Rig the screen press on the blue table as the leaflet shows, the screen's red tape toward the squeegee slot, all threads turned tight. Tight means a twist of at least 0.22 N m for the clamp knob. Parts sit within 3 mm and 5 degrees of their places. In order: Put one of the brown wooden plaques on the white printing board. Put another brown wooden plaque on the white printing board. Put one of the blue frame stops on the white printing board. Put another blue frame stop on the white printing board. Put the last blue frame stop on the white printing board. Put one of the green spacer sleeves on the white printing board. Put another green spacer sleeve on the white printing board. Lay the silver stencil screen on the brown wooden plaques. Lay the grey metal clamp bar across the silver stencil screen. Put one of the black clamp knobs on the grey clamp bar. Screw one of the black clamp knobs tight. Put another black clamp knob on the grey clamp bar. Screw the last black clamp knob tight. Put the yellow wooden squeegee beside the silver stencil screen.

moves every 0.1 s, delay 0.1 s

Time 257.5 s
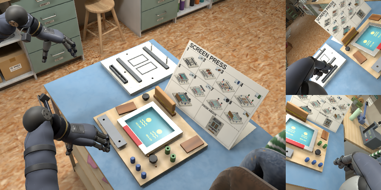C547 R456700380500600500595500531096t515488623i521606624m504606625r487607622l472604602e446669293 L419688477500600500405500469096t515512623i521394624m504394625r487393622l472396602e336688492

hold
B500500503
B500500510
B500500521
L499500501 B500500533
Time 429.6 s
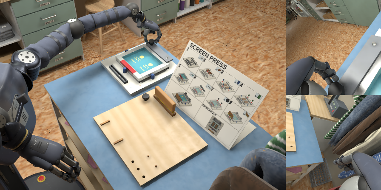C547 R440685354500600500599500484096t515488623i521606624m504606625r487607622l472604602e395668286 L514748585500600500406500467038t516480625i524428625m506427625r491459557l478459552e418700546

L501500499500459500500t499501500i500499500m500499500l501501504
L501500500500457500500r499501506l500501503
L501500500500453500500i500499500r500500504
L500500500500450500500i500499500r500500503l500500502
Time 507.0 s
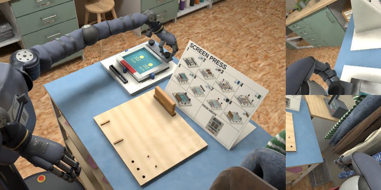C547 R441685354500600500599500484096t515488623i521606624m504606625r487607622l472604602e395668286 L534747556500600500402500521030t515476625i524432625m506432626r490457556l478458550e439701533

L500499500500484500500t500502500i500497500m500497500
L499500500500476500500t500503500i500496500m500496500e481497514
L499500499500469500500t500505500i500494500m500494500r500501502l500501501
L499500499500463500500t500503500i500496500r500502506l500502505
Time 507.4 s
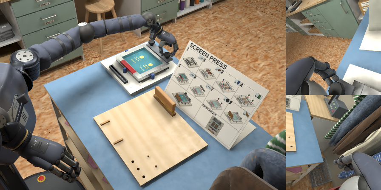C547 R440685354500600500599500484096t515488623i521606624m504606625r487607622l472604602e395668286 L534747557500600500400500494036t515479625i524428625m506429626r490458556l478458550e434701537

L500500499500460500500r500501505l500501504
L501500500500458500500l501502504
L501500499500457500500r500500502l501501504
L500500500500459500500m500500499r500500502l501501504e521498485
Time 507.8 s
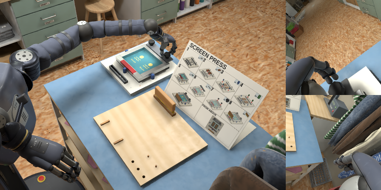C547 R440685354500600500599500484096t515488623i521606624m504606625r487607622l472604602e395668286 L534747556500600500421500439042t515482625i524425625m506425626r490459561l478461555e433700538

L500499500500474500500r500500502
L500500500500490500500r500500502
Lr500500502l500500501
Lr500500502
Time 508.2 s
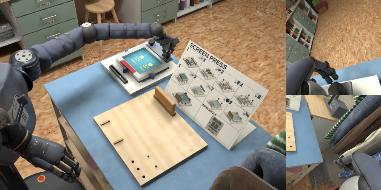C547 R440685354500600500599500484096t515488623i521606624m504606625r487607622l472604602e395668286 L534747556500600500444500417042t515482625i524425625m506425625r490460564l479461559e438699534

Lr500500502
hold
L500500499
L500501500
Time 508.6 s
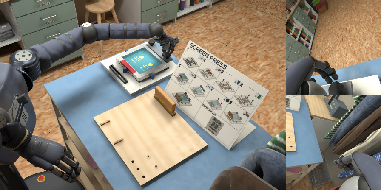C547 R440685354500600500599500484096t515488623i521606624m504606625r487607622l472604602e395668286 L534747556500600500444500417042t515482625i524425625m506425625r490460566l479461559e438699534

L500501500
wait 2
L500499500500501500500t500493499i500509500m500508500
L500499500500503500500i500511500m500511500
L499500500500506500500i499505500
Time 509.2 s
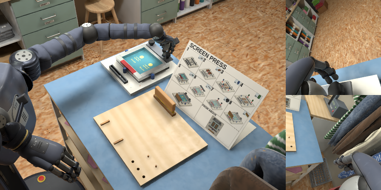C547 R440685354500600500599500484096t515488623i521606624m504606625r487607622l472604602e395668286 L534748556500600500444500417039t515481625i524427625m506426625r490460566l479461559e439699534

L499500500500512500500t500501500i499501500m501500500
L500500499500527500500t500494499i499504499m500501499r500500499
L500501499500540500500t500487497i499508498m500504498r500500497l500500498
L499500500500543500500t501483496i499510497m500508497l501500497
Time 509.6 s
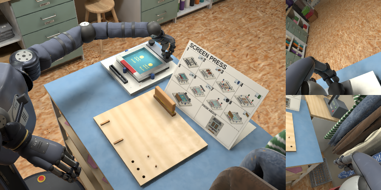C547 R440685354500600500599500484096t515488623i521606624m504606625r487607622l472604602e395668286 L534748556500600500427500432031t516477624i524431626m506431625r490460566l479461559e435700536

L499499500500541500500m500508497r500500497
L500500500500540499500t501484496i499511497m500509497r500500497l501499497
L500499500499539499500r500500497
L500499500499536500500r500500497l500500498
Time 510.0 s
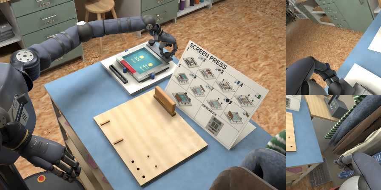C547 R441685354500600500599500484096t515488623i521606624m504606625r487607622l472604602e395668286 L534748556500600501401500488028t516476624i524432625m506432625r490460562l479461556e432701538

L500499500500524500500r500500497l500500498
hold
Lm500507498r500499497l500499498
hold
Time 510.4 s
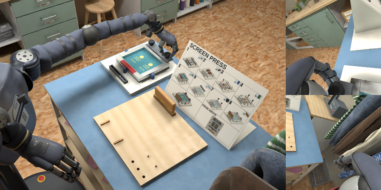C547 R441685354500600500599500484096t515488623i521606624m504606625r487607622l472604602e395668286 L534748556500600500403500523028t516476624i524433625m506433625r490460558l479460553e439701533

hold
Lr499499499l500499499
hold
L499498500
Lr500498499l500499499
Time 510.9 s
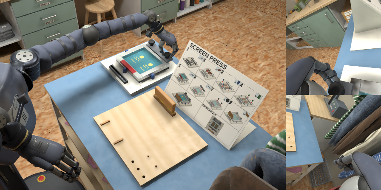C547 R441685354500600500599500484096t515488623i521606624m504606625r487607622l472604602e395668286 L534748556500600500403500522028t516476624i524433625m507432625r490458556l478459551e439701533

hold
hold
L499498500500498500500t500491498i499506499m500504499r500501500
L499499500500495500500t500499500i500501500m500501500l500500501
L499499500500488499500t500501500i500499500m500499500e487496512
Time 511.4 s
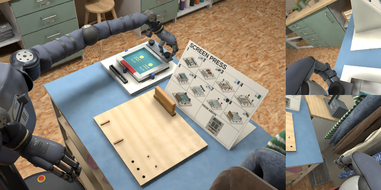C547 R441685354500600500599500484096t515488623i521606624m504606625r487607622l472604602e395668286 L534748557500600500402500521029t516476624i524432625m507432625r490457556l478458551e439701533

L499499500500480500500t500502500i500497500m500497500
L499499500500471500500t501503500i500496500m500496500
L499500500500465500500t501504500i500496500m500496500
L500500500500461500500t500502500
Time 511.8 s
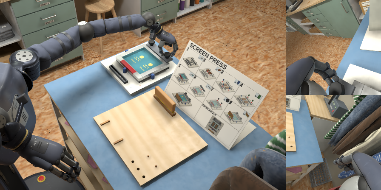C547 R440685354500600500599500484096t515488623i521606624m504606625r487607622l472604602e395668286 L534747557500600500400500492034t516478624i524429626m507429626r490458556l478458551e433700538

L501500499500459500500i500497500m500498500r500502503l500500501
L501500498500457500500t499500500i499498500r500502506l501502505
L500500499500456500500r500501505l501502503
L500499500500467500500r500500503l501502505
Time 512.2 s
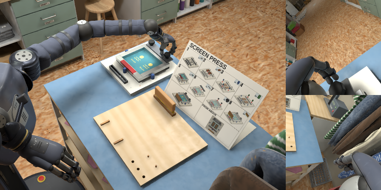C547 R440685354500600500599500484096t515488623i521606624m504606625r487607622l472604602e395668286 L534747557500600500428500431040t516481624i524425626m507426626r490460560l478459554e436699536

L500500500500485500500r500500502l501501504
Lr500500502
Lr500500502l500500502
Lr500500502l500500501
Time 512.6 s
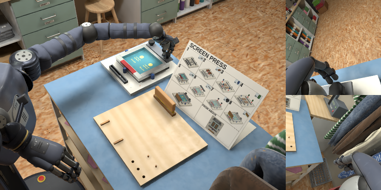C547 R440685354500600500599500484096t515488623i521606624m504606625r487607622l472604602e395668286 L534747557500600500444500417040t515481624i524425626m507426626r490460563l479461559e438699534

Lr500500502
Lr500500502
L501501499
hold
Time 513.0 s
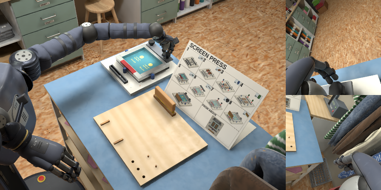C547 R440685354500600500599500484096t515488623i521606624m504606625r487607622l472604602e395668286 L534747557500600500444500417040t515481624i524425626m507426626r490460565l479461559e438699534

hold
Li500502500m499502500
L499500500500501500500t500491500i500510500m499506500
L499500500500502500500t500489500i500506500
L500500500500506500500t500494500i500506499m500506499
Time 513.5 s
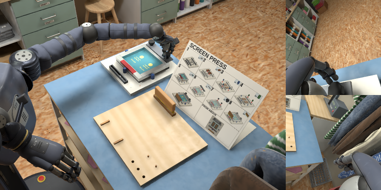C547 R440685354500600500599500484096t515488623i521606624m504606625r487607622l472604602e395668286 L534748556500600500443500418036t515479624i524428626m506428626r490460566l479461559e438699534

L500500500500512500500t500500499i500503499m500501499
L500500500500527500500t500494498i499507498m500504498
L500500500499541500500t500486497i499509498m500506498r500500497l500500497
L500499500500544500500t501481496i499510498m500508498l501500497
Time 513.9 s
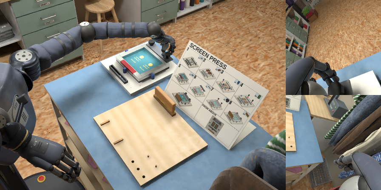C547 R441685354500600500599500484096t515488623i521606624m504606625r487607622l472604602e395668286 L534748556499600500421500438030t516476624i524432625m506431625r490460566l479461559e433700538

L500499500500541499500i499510498r500500497
L500499500500539499500r500500497l501499498
L500499500500538499500t500483495m500508497l501500498
L500499500500536500500r500500497l500500498
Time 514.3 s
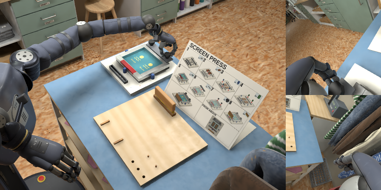C547 R440684354500600500599500484096t515488623i521606624m504606625r487607622l472604602e395668286 L534748556500600500401500487028t516475624i524432626m506432625r490460562l479461556e432701538

L500499499500524500500r500500497l500500498
hold
L500499499t500485496i499509498m500506498r500499497l500499498
Lt500488497i499507498m500505498l500499498
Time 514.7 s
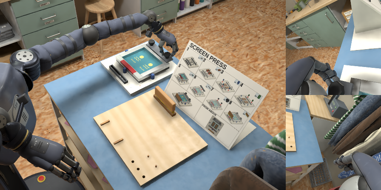C547 R441685354500600500599500484096t515488623i521606624m504606625r487607622l472604602e395668286 L534748556500600500403500522028t515475624i524432626m506432625r490460559l479460553e439701533

hold
Lr499499499l500499499
Ll500499499
L500498500
Lm500504499r500498499
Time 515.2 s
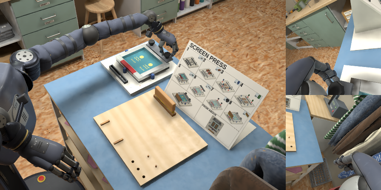C547 R440685354500600500599500484096t515488623i521606624m504606625r487607622l472604602e395668286 L534748556500600500402500522029t515476624i524432625m506432625r490458556l478458551e439701533

hold
Lt500485496i499508498m500505498
Lt501484496m500506498
Lt500491498i499505499m500503499
L500498499500498499500t500499500i500501500m500501500
L500498500500492500500t500502500i500499500m500498500e490497507
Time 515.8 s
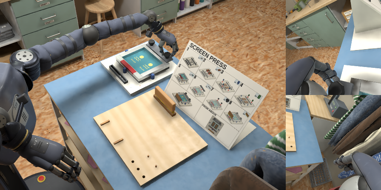C547 R441685354500600500599500484096t515488623i521606624m504606625r487607622l472604602e395668286 L534748556500600500402500521030t515477624i524432626m506432625r490457556l478458551e438701533

L499499500500485500500t500502500i500497500m500497500
L499499500500476500500t500503500i500496500m500496500
L499500500500468500500t500504500i500494500m500495500r500501502l500501501
L500501500500463500500t500502500r500502504l500501504
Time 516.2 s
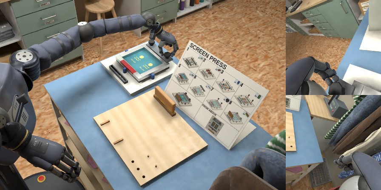C547 R440685354500600500599500484096t515488623i521606624m504606625r487607622l472604602e395668286 L534747556500600500400500494036t515479624i524429626m506428625r490457556l478458551e434700537

L500501499500460500500t500501500r500503505l500501503
L500500499500458500500i499499500r500501506l501502505
L501499499500457500500l500500503
L500500500500459500500r500500504l500500503e521495485
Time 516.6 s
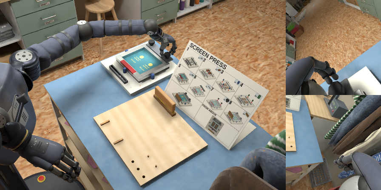C547 R440685354500600500599500484096t515488623i521606624m504606625r487607622l472604602e395668286 L534747556500600500426500432041t515481624i524425626m506426625r490459563l478461556e435699537

L500500500500474500500l500500502
Lr500500502
hold
Lr500500501l501500501
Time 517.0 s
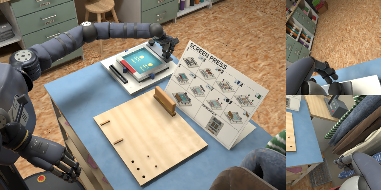C547 R440685354500600500599500484096t515488623i521606624m504606625r487607622l472604602e395668286 L534747556500600500444500417041t515481624i523425626m506426625r490459565l478460558e438698534

hold
hold
Lm501500500l500500501
L500501500
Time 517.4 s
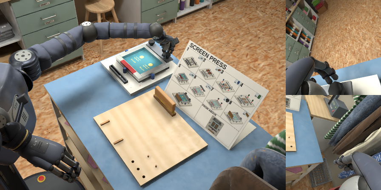C547 R440685354500600500599500484096t515488623i521606624m504606625r487607622l472604602e395668286 L534747556500600500444500417041t515481624i523425626m506426625r490460566l479460559e438698534

L500501500
hold
L500500500500499500500
hold
L500500500500501500500t500491500i500509500m500508500
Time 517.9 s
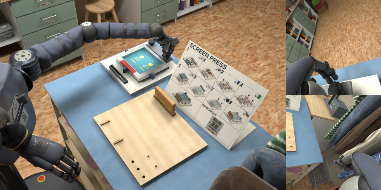C547 R440685354500600500599500484096t515488623i521606624m504606625r487607622l472604602e395668286 L534748556500600500444500417041t515481624i523425626m507426625r490460566l479460560e439698534

Lt500497500i500502500m500501500
L500499500500504500500t501491499i500505499m499504499r500500499l500500499
L500499500500508500500t500501500i500506500m500505500r500500501l500501500
L499500500500519500500i500505500m500505500r500500501
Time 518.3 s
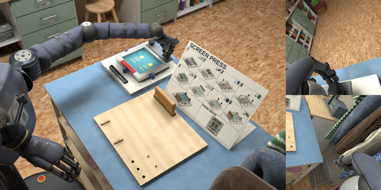C547 R440685354500600500599500484096t515488623i521606624m504606625r487607622l472604602e395668286 L534748556500600500442500419033t515477625i523429625m507429625r490460566l478460559e438698534

L499500500500535500500t500499500i500499500m500499500
L499500500499543500500t500490498i500501499m500500499r500500499l501500499
L500500499499543500500t501484496i499505498m500503498r500500497l501500497
L501500499500540499500t501483496i499509498m500508498
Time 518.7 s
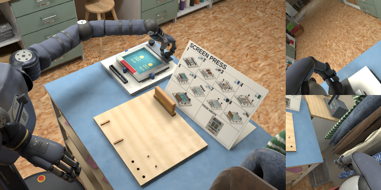C547 R440684354500600500599500484096t515488623i521606624m504606625r487607622l472604602e395668286 L534748557499600500409499459030t516475624i524430626m506430625r490460566l479461559e432699539

L501499500500539499500r500500497l501500497
L501499500500538500500t500484496i499510498m500508498r500500497l501499497
L501499499500531499500i499509498r500500497
L500499499500516499500r500500497l500500498
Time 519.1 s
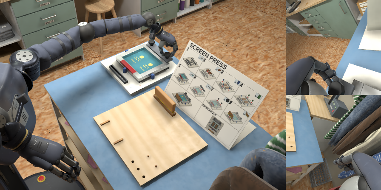C547 R440684354500600500599500484096t515488623i521606624m504606625r487607622l472604602e395668286 L534748557499600500401499514028t516475624i524432625m506432625r490460562l479461555e438701534

Lr500500497l500500498
hold
Lr500499497l500499498
hold
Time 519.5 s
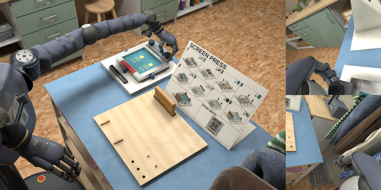C547 R440685354500600500599500484096t515488623i521606624m504606625r487607622l472604602e395668286 L534748557500600500402500522028t516475624i524432625m506432625r490460559l479460553e439701533

hold
Lr499499499l500499499
L500498499
hold
Li499508498r500499499l500499500
hold
Lt500486497i499506499m500505498
L500499499500499500500t500495499i500502499m500502499
L500499499500496500500t500501500i500499500m500499500r500501500l500501500
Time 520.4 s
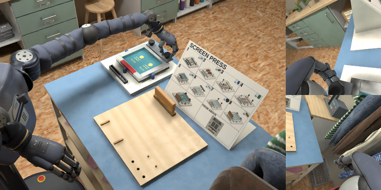C547 R440685354500600500599500484096t515488623i521606624m504606625r487607622l472604602e395668286 L534748557500600500402500522029t515475624i524432626m506432625r490458556l478458551e439701533

L500499500500489500500t500502500i500498500m500498500
L499499500500481500500t501503500i500497500m500497500
L499499500500472500500t501503500i500495500m500496500
L499500500500465500500t500503500m500496500r500501504l501502502e486491511
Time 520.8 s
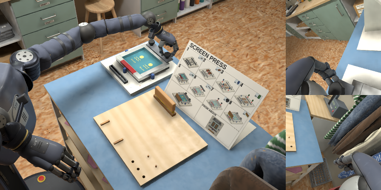C547 R440685354500600500599500484096t515488623i521606624m504606625r487607622l472604602e395668286 L534747556500600500400500501035t515479625i524429625m506429625r490459556l478459551e435701536

L500500500500461500500m500497500r500501503l501501505
L500500500500459500500r500501507
L501500499500457500500l500500503
L501500499500456500500l500500502
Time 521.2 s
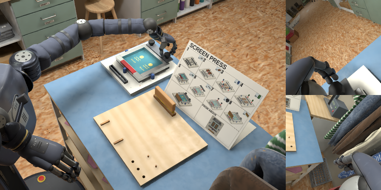C547 R440684354500600500599500484096t515488623i521606624m504606625r487607622l472604602e395668286 L534747556500600500416500445040t515481625i524426625m506426625r490460562l478460556e432698539

L501499500500466500500r500500502l500500502
L500500500500483500500r500500502
Ll500500502
hold
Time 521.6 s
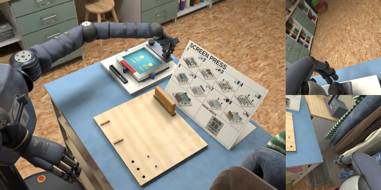C547 R441685354500600500599500484096t515488623i521606624m504606625r487607622l472604602e395668286 L534747556501600500444500417041t515481625i524426625m506426625r490460565l478460558e438698534

hold
hold
hold
L500501500l501501501
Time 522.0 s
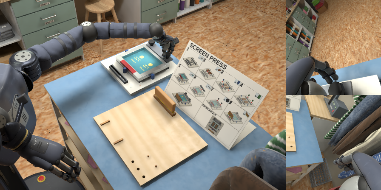C547 R440685354500600500599500484096t515488623i521606624m504606625r487607622l472604602e395668286 L534747556500600500444500417041t515481625i524426625m506426625r490460566l478460559e438698534

hold
hold
hold
Lt500495500i500504500m500504500
L500500500500502500500t500492500i500508500m500508500
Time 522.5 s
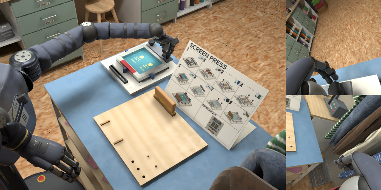C547 R440685354500600500599500484096t515488623i521606624m504606625r487607622l472604602e395668286 L534748556500600500444500417040t515481625i524426625m506426625r490460566l479461560e438698534

L500500500500506500500t500494499i500502500m500502500l500500499
L500500500500513500500t500500499i500502500m500502500l500499500
L500500500500527500500t500496499i500502499m500502499
L499499501500540500500t500490498i499506499m500506498r500499498l500500499
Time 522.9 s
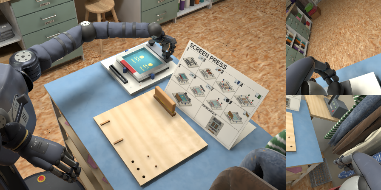C547 R440685354500600500599500484096t515488623i521606624m504606625r487607622l472604602e395668286 L534748556500600500432500427032t516477624i524430625m506430625r490460566l479461559e437698535

L499499500500543500500t501483496i499508498m500508497r500500497l500500497
L499499500500541499500t500483496i499509498m500509497l501500497
L500499501500539499500r500500497
L500499501500538500500r500500497l501499498
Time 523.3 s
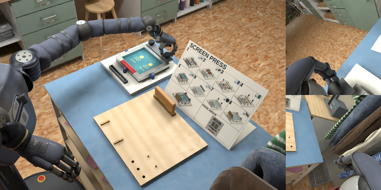C547 R440685354500600500599500484096t515488623i521606624m504606625r487607622l472604602e395668286 L534748556500600500401500487028t517475624i524432625m507431625r490460563l479461557e432700538

L500499501500536500500t499484496l500500498
L500499500499524499500r500500497l500500498
L500499500499510499500m499507498l500500498
hold
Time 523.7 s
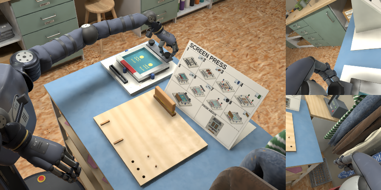C547 R441685354500600500599500484096t515488623i521606624m504606625r487607622l472604602e395668286 L534748556500600500403500523028t517475624i524432625m506432625r490460559l479460554e439701533

Lt498484496r500499498l500499498
Lt498486497i499507499m500506498
L500499500500498500500t499494499i500503499m500503499r500500499l500500499
L500499500500496500500t500501500i500499500m500499500r500501501l500501501
L500500501500489500500t500502500i500498500m500498500e489497508
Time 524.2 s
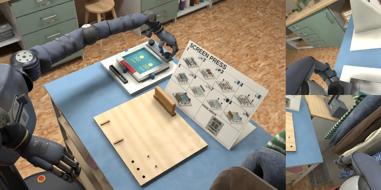C547 R440685354500600500599500484096t515488623i521606624m504606625r487607622l472604602e395668286 L534748556500600500402500521029t516476624i524432625m506431625r491460558l478460552e438701534

L500500501500481500500t501503500i500497500m500497500
L500500500500473500500t500503500i500496500m500496500
L500500499500466500500
L500500499500462500500i500497500r500500502l500500501
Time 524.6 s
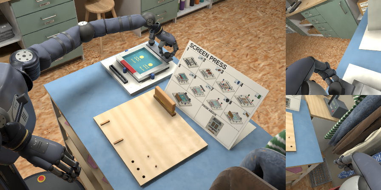C547 R440685354500600500599500484096t515488623i521606624m504606625r487607622l472604602e395668286 L534748557500600500401500489036t516479624i524428625m506428625r491460559l478460553e432699539

L500500499500459500500t499501500m500499500l500500502
L500500499500458500500m500499500r500499504
L501499499500457500500r500499504e518494487
L501499500500464500500l500500502
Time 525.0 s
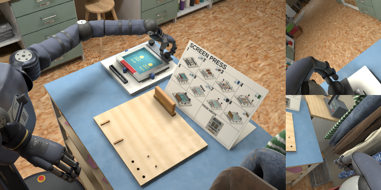C547 R440685354500600500599500484096t515488623i521606624m504606625r487607622l472604602e395668286 L534748556500600500420500440039t516480624i524426625m506426625r491460561l478460555e433699538

L500499500500480500500
Lr499500502
Ll501500502
Lr500500502
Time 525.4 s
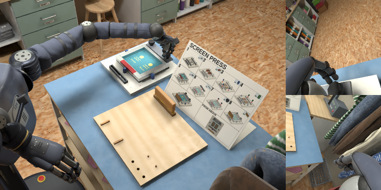C547 R440685354500600500599500484096t515488623i521606624m504606625r487607622l472604602e395668286 L534748556500600500444500417040t516480624i524426625m506426625r490460565l478460557e438697534

Lr500500501
Lt499497500i499503500m500503500l500500502
L501500500500501500500t499490500i499510500m500510500
L500500500500503500500t500495500i499502500m500502500l500500501
